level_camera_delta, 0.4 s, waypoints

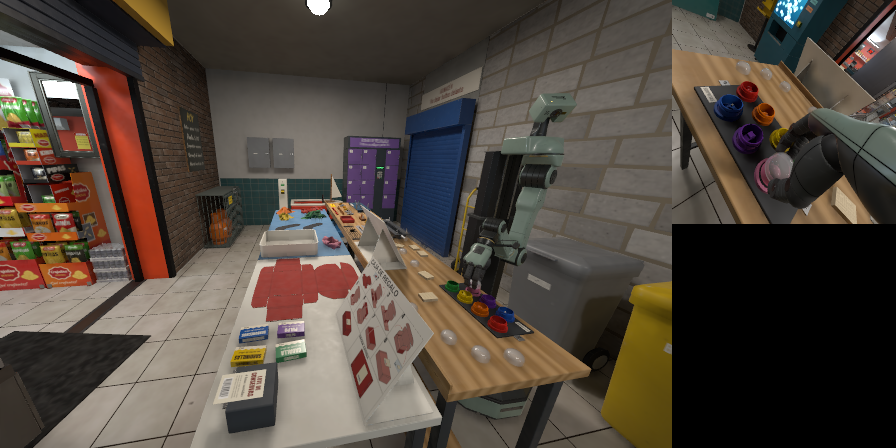R 613 505 859, 0 100 0, -82 0 -57, 41, tips 19 25 149, 31 84 150, 8 85 149, -13 51 67. Base. Camera 565, 1 28 96, 100 -2 0

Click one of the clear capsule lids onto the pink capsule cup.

R500511500500500500485t503530492i498485496m500487496r499500500 B500500500
